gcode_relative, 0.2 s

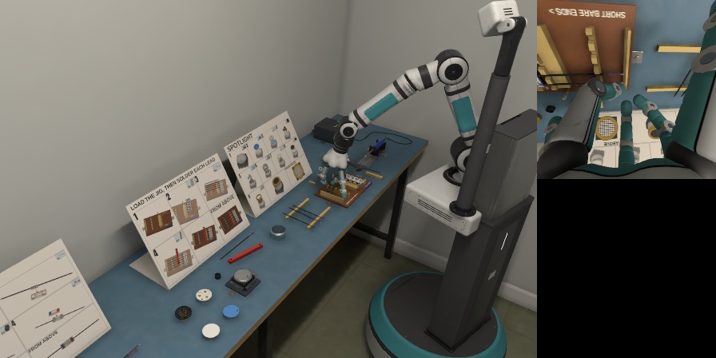R 419 364 85, 15 15 -98, 56 80 20, 18, tips 0 -16 146, 116 -38 125, 11 15 147, -10 13 147, -109 -35 131. Base. Camera -687 1547 1105, 66 -52 -53, -61 -79 1

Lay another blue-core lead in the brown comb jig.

G91 G1 X-7.6 Y35.1 Z2.7 A-1.1 B0.9 C13.9 S18.2
